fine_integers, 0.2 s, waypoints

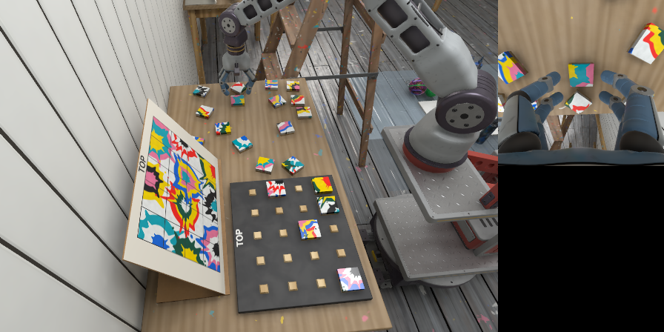R 860 -358 67, 1 -1 -100, 100 -2 1, 60, tips 19 -38 146, 18 38 147, -18 38 146, -18 -38 146. Camera 896 555 746, -5 -62 -78, -100 9 -1
86010,-35756,6654,22322,21970,9,5957,1864,-3789,14615,1842,3768,14656,-1842,3775,14638,-1842,-3825,14613

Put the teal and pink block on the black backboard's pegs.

86071,-35670,4192,22208,22158,61,6040,1864,-3784,14616,1842,3782,14658,-1842,3788,14640,-1842,-3831,14613
